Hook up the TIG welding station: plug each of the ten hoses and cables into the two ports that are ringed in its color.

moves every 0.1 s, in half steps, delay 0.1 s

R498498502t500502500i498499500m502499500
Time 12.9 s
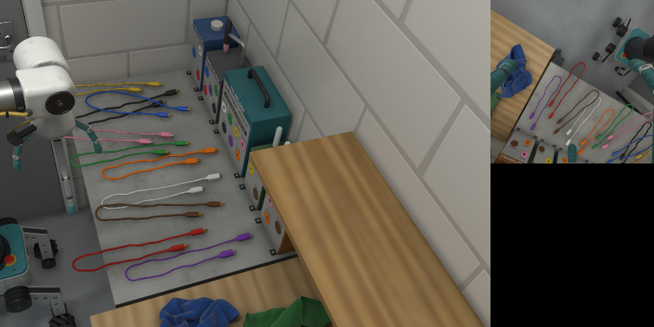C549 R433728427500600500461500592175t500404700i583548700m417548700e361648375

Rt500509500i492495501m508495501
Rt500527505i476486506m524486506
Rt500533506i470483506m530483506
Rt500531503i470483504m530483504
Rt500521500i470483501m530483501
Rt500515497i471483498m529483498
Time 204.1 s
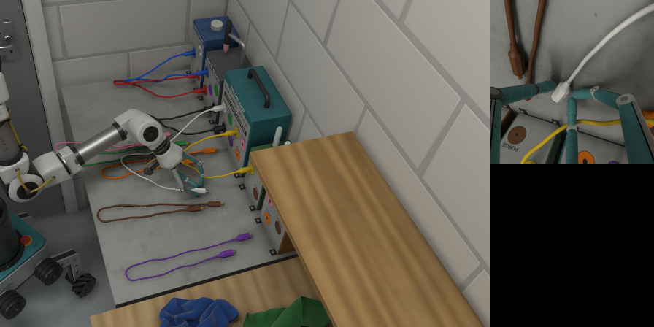C549 R505842516556583501498500600019t500466700i506503700m494503700e385798475

R497498491t500505500i495497500m505498500
Rt500505500i494497499m506497499
R495496494t500505500m507497499
R488490492t500501500i496499499m505499498
R477482487t500513496i481490491m521490490
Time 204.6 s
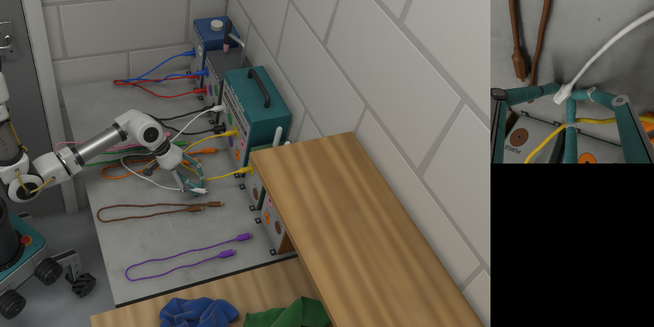C549 R505842515556583500499500600012t500472700i504501701m495501701e385798474

R462480480t500526491i467482480m535482480
R451482475i466482481
R445482473t500523493i467482481
R445478473
R458468481
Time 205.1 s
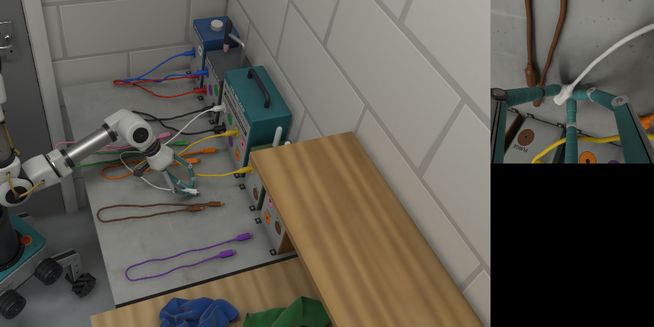C549 R497839511556583500499500600008t500476698i503501700m496501700e379798470

R472462488
R485468493
hold
hold
hold
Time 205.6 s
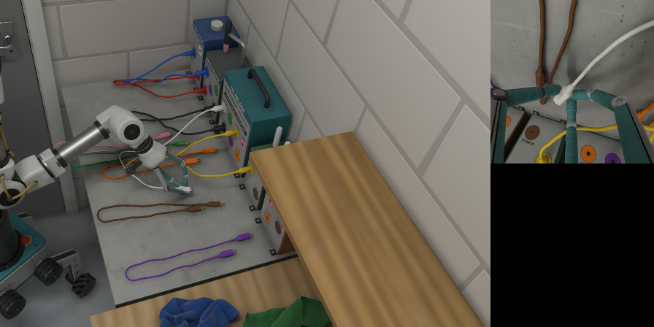C549 R493834509556583500499500600008t500476698i503501700m496501700e375798468

hold
hold
R498472501500498500500
R496444499
R496406499500496500500e531500507
R498380501500494500500e546498514
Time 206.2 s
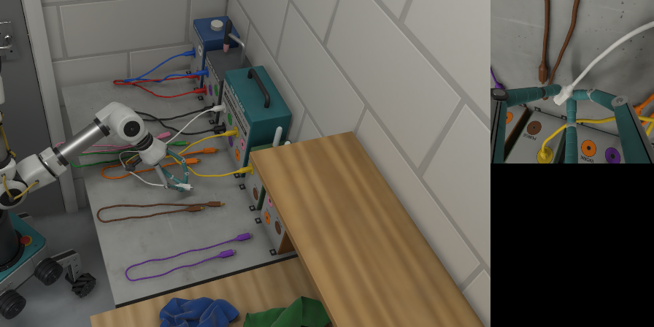C549 R493829509556583501499500600008t500476698i503501700m496501700e376798468

R496370522500492500500e560498529
R494378548500490500500
R489412584500488500500
R486446615499488502500
R484472635499488502500
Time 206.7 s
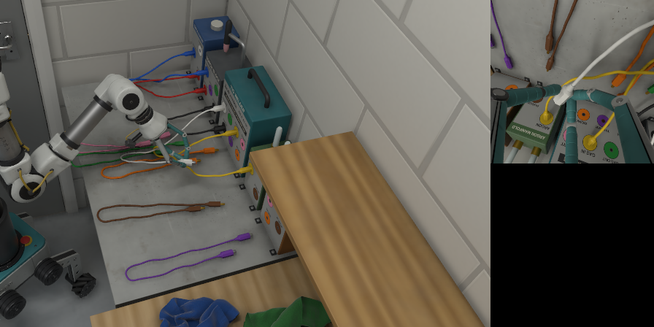C549 R492808517556583504492500600008t500476698i503501700m496501700e386798474

R485484646499486502500
R484490650500486500500
R484490650502486501500
R484490650502486501500
R484490650502486501500e521480590
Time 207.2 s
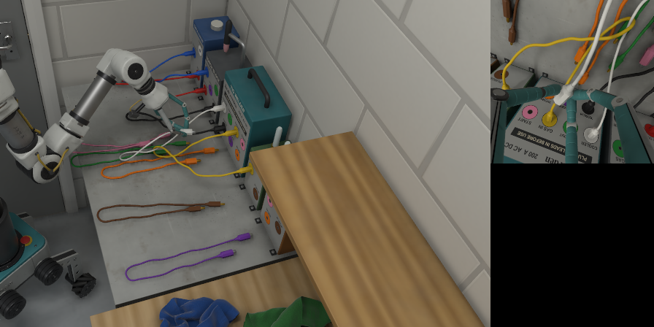C549 R490805547554584509484500599008t500476698i503501700m496501700e393796490

R484490650500486500500
R484490652500486500500
R484490650500486500500
R484490650502486501500
R484490650502486501500
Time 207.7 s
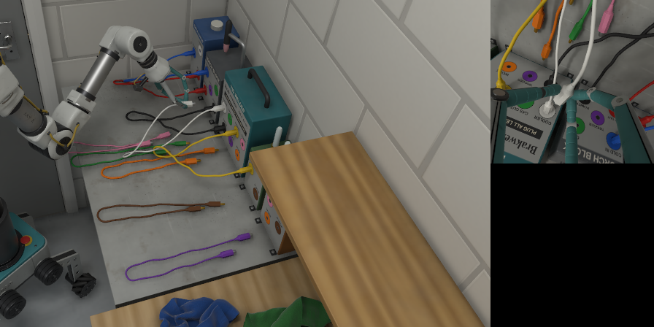C549 R487804577553584513475501597008t500476698i503501700m496501700e398791508

R484490650502486501500
R484490650502486501500
R484490650502486499500
R484490650502486501500t500524492i466481479m535481479
R485490648502486501500t500527491i462479476m539479476
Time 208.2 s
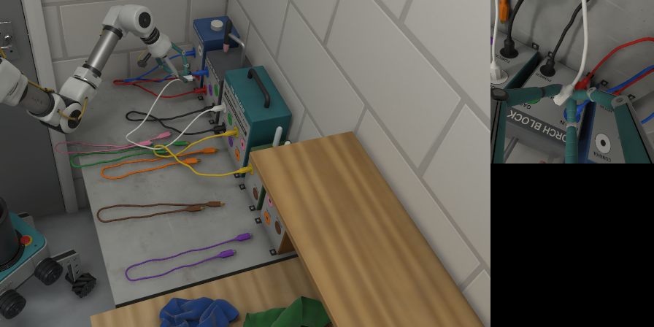C549 R484803607551584518466500594008t500476698i503501700m496501700e401783525

R485488646502486501500t500531489i458477472m542477472
R488490638500488500500t500532489i457476471m544476471
R495490613501490498500
R502492584
R505494547502496501500
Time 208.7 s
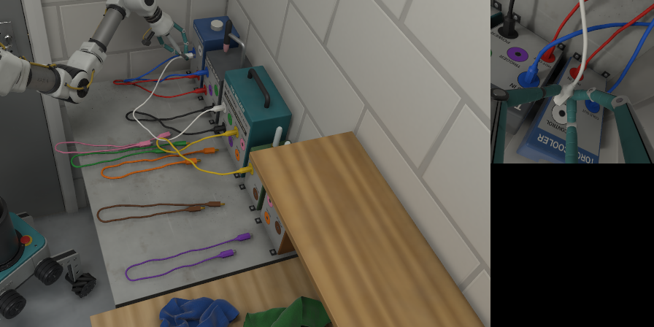C549 R483802634549584522459501591008t500476698i503501700m496501700e405769542

R504494522t500524492i465480478m536480478
R500496508502498501500t500522493i468482481m533482481
hold
hold
hold
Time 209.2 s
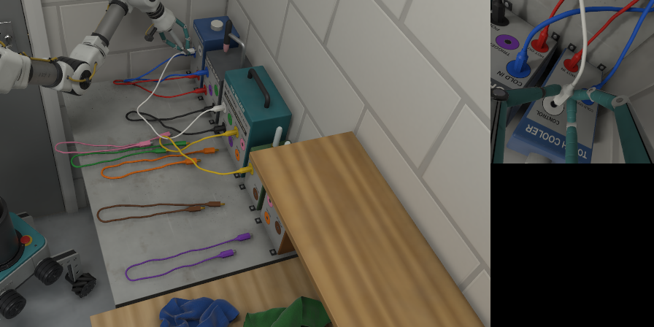C549 R484801639548584523457500590008t500476698i503501700m496501700e406765546

R504498501499500502500
R508498502
R511498503499502504500
R513500504
R513496504
R513496504
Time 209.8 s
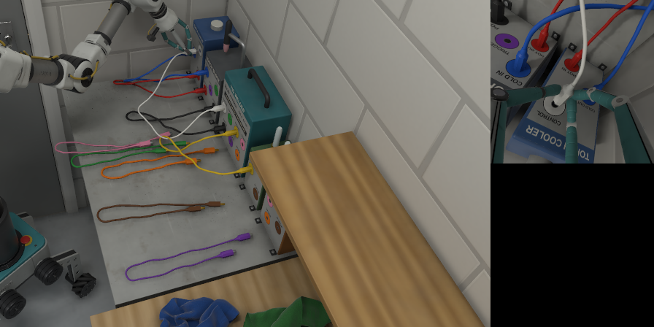C549 R485802640547585523458499591008t500476698i503501700m496501700e407763547

R513496504
R511496505
R507496504500500500500
Rt500525492i464480478m537480478
Rt500529490i460477474m540478474
